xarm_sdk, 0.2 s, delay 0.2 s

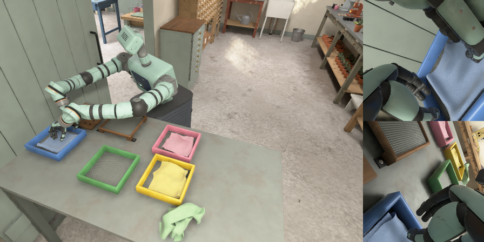R 650 48 95, 31 6 -95, -44 89 -9, 23, tips 12 22 105, 18 57 105, 3 57 105. L 738 93 95, 32 6 -95, -44 89 -9, 22, tips 12 -22 105, 18 -57 105, 4 -57 106. Base. Camera 852 1052 858, -56 -54 -63, -72 69 4
right.set_servo_cartesian([649.7, 48.3, 95.3, -174.5, 17.8, -151.8])
right.set_gripper_position(237)
right.move_thumb(12.5, 21.5, 104.6)
right.move_index(17.5, 56.7, 105.0)
right.move_middle(3.5, 56.6, 105.2)
left.set_servo_cartesian([737.9, 92.5, 94.5, -174.7, 18.2, -152.0])
left.set_gripper_position(235)
left.move_thumb(12.3, -21.7, 104.8)
left.move_index(17.6, -56.7, 105.3)
left.move_middle(3.7, -56.6, 105.6)
base.move(0.0, 0.0, 0.0)

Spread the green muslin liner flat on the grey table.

right.set_servo_cartesian([648.3, 48.1, 102.1, -174.6, 17.7, -151.8])
right.set_gripper_position(240)
right.move_thumb(12.3, 21.4, 103.9)
right.move_index(17.6, 56.8, 105.4)
right.move_middle(2.9, 57.0, 105.8)
left.set_servo_cartesian([736.0, 92.3, 101.4, -174.8, 18.1, -152.1])
left.set_gripper_position(234)
left.move_thumb(12.3, -21.5, 104.9)
left.move_index(17.7, -57.0, 105.7)
left.move_middle(3.7, -56.7, 105.5)
